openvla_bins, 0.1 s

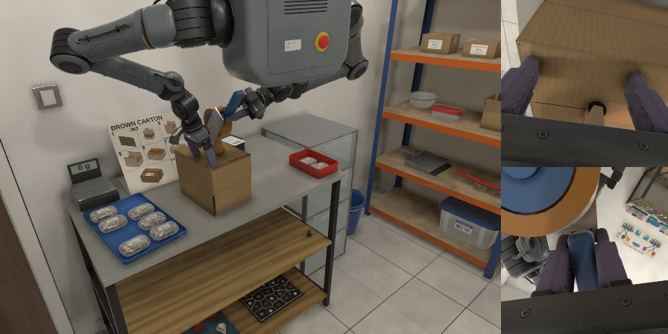R -81 -172 1141, -85 46 -25, 52 81 -27, 26. L -164 -31 1221, 22 79 57, -65 -32 69, 94. Base. Camera 714, -3 -90 -44

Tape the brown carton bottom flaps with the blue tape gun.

136 135 121 136 125 134 0 128 128 128 128 128 128 255 128 128 128
